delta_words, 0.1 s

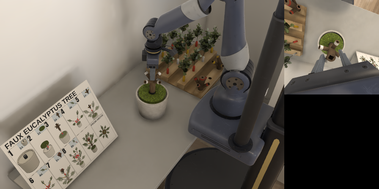R 40 934 1064, 0 100 1, -6 0 -100, 47. Base. Camera 1173, 0 71 71, 100 1 0

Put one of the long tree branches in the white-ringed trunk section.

R up 36 away 1 close 16 B500500500
